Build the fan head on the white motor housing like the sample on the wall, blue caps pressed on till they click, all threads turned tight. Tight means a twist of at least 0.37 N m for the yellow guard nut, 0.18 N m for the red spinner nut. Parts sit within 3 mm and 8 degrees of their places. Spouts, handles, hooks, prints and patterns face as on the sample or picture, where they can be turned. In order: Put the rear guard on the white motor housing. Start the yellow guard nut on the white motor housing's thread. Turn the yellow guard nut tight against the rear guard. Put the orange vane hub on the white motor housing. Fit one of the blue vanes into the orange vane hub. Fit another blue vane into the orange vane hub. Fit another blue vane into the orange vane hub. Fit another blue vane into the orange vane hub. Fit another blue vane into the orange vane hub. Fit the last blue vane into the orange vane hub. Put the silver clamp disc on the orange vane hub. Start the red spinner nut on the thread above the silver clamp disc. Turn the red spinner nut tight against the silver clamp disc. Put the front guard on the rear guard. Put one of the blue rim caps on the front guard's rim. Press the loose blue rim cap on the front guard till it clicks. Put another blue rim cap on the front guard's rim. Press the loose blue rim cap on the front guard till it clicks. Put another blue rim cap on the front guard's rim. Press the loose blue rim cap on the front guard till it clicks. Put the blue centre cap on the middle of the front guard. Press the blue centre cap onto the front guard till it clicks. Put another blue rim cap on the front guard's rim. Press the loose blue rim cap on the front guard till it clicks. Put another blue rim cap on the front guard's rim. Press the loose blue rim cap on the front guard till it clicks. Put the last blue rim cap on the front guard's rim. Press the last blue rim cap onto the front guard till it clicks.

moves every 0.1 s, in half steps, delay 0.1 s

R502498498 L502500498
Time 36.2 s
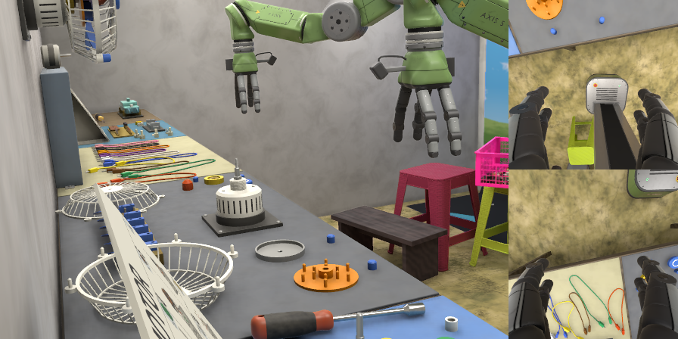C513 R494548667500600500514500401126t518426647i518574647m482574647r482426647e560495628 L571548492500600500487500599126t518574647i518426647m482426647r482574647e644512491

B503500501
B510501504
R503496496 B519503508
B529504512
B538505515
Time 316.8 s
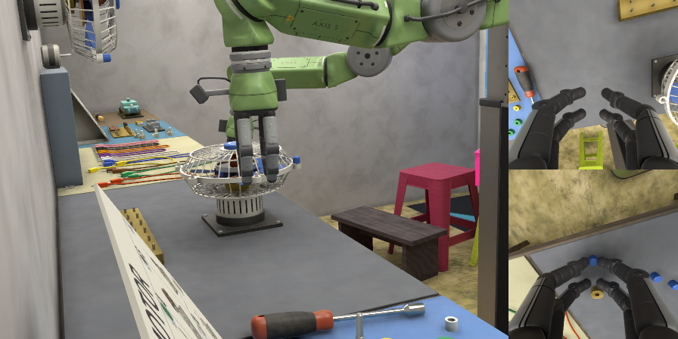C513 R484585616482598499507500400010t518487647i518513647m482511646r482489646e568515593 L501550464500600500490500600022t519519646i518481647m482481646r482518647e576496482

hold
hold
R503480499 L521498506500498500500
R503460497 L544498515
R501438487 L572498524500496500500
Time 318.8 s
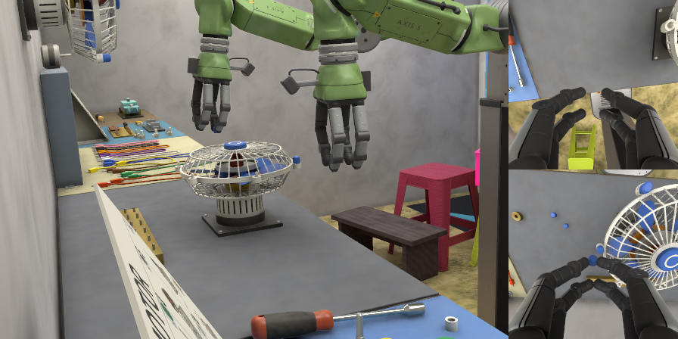C513 R475544553484599493541500409009t518487647i518513647m482508644r482493644e558501579 L534550476500600500482500598022t519519646i518481647m482481646r482518647e608503491

R487498390498482499500
R486498392498482499500
R486498392497482501500
R486498392499482502500
R487498394499482502500e462472444
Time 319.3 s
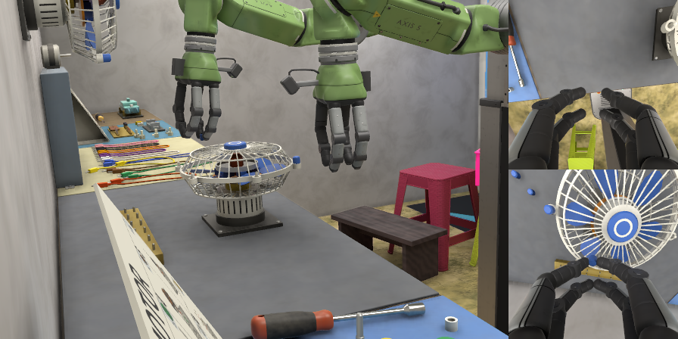C513 R471543525486599491555500417009t518487647i518513647m482508644r482493644e548497566 L534550476500600500482500598022t519519646i518481647m482481646r482518647e608503491

R488498399497484501500e465466446
R490504415497486501500
R491514434497488501500
R495526464
R498530489
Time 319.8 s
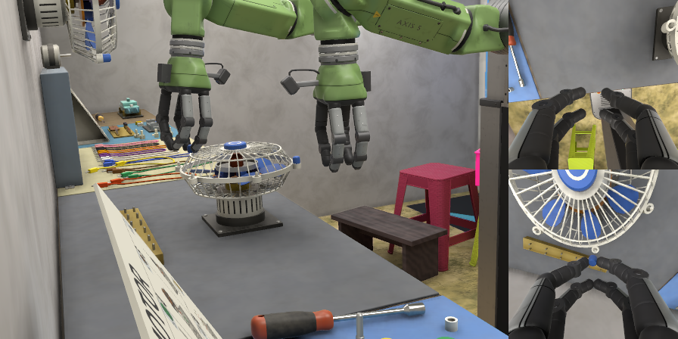C513 R468545502487599489565500424009t518487647i518513647m482508644r482493644e540490553 L534550476500600500482500598022t519519646i518481647m482481646r482518647e608503491

R501520503
R502508505
hold
hold
hold
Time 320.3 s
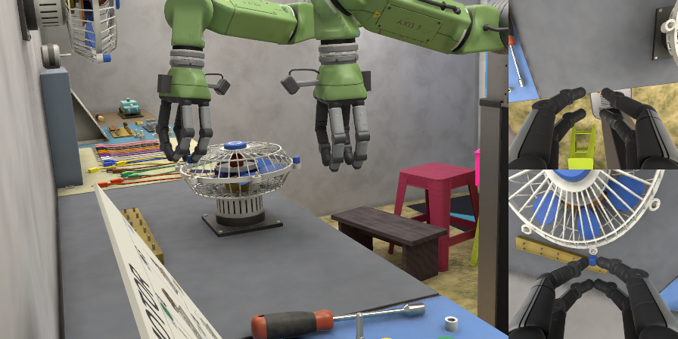C513 R468549502487598489565500424009t518487647i518513647m482508644r482493644e540492553 L534550476500600500482500598022t519519646i518481647m482481646r482518647e608503491

hold
R501498503
hold
hold
L501500503
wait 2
R502506501
R504514500
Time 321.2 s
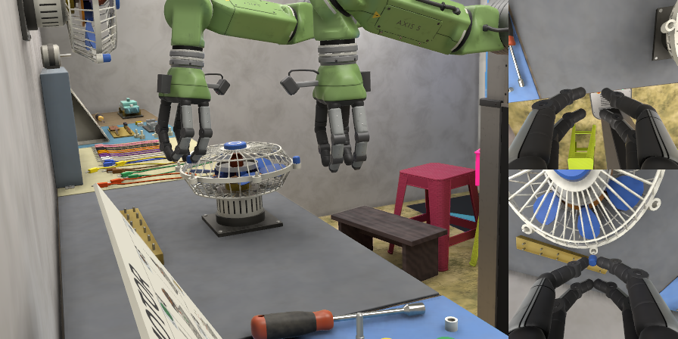C513 R467549502487598489565500424009t518487647i518513647m482508644r482493644e540492553 L534550476500600500482500598022t519519646i518481647m482481646r482518647e608503491

R504520500
R504520501
R502520501
R502520501
hold
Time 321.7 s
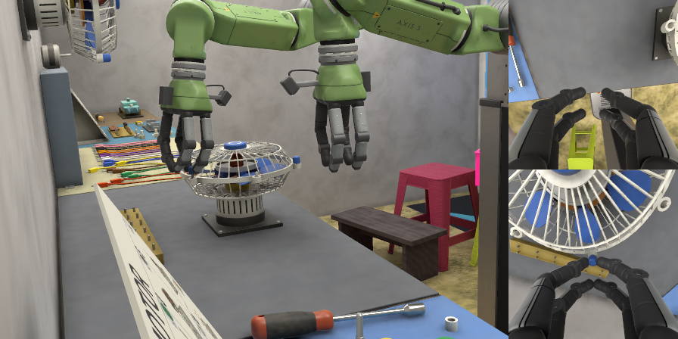C513 R468554502487599489565500424009t518487647i518513647m482508644r482493644e540494553 L534550476500600500482500598022t519519646i518481647m482481646r482518647e608503491

R501504503
hold
hold
Rt500505498i500494498m500499500
Rt500502500i500498500r500501500
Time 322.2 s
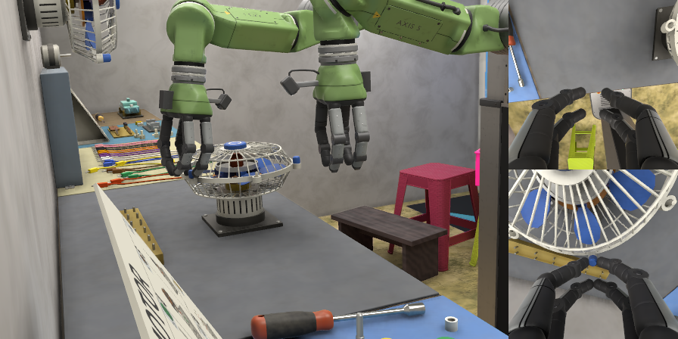C513 R468555502487598489565500424009t518487647i518513647m482508644r482493644e540494553 L534550476500600500482500598022t519519646i518481647m482481646r482518647e608503491

Rt500499500i500501500m500501500r500499500
Rt500498500i500501500m500502500r500498500
Rt500498500i500502500m500503500r500497500
Rt500497500i500502500m500503500r500497500
Rt500496500i500505500m500505501r500494501
Ri500504499m500506501r500493501
Rm500506501r500493501
